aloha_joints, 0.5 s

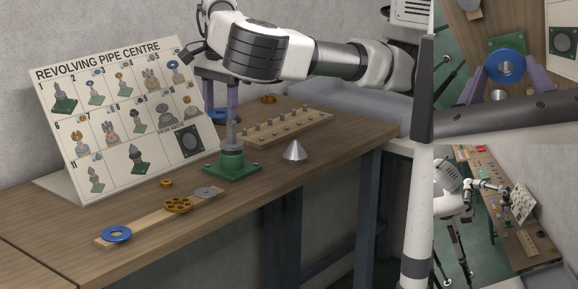R joints -80 102 83 122 76 89 47, 624 120 1016, 0 1 -100, 100 0 0, 57. Torso joints 675. Base. Camera -402 1193 1524, 65 -67 -37, -72 -69 -2
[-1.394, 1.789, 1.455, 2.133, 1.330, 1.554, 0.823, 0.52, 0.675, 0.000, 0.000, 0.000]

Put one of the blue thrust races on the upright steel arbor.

[-1.351, 1.793, 1.461, 2.153, 1.330, 1.541, 0.761, 0.45, 0.675, 0.000, 0.000, 0.000]
